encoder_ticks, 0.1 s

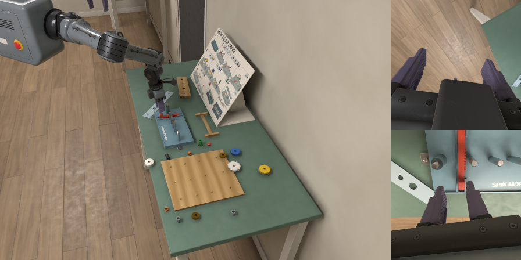R joints 71 117 -106 120 -54 -11 -51, 177 -572 84, 7 -5 -100, -64 -77 -1, 34. L joints 124 4 -114 76 -78 38 159, 530 19 372, 0 0 -100, 0 -100 0, 94. Torso joints 608. Base. Camera -939 -1300 1067, 68 33 -65, 43 -90 0
2861,3380,847,3417,1438,1924,1463,34,3459,2091,748,2915,1163,2480,3860,94,608,0,0,2048

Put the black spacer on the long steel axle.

2875,3461,823,3500,1553,1873,1216,34,3457,2091,748,2916,1164,2478,3861,94,609,0,0,2048
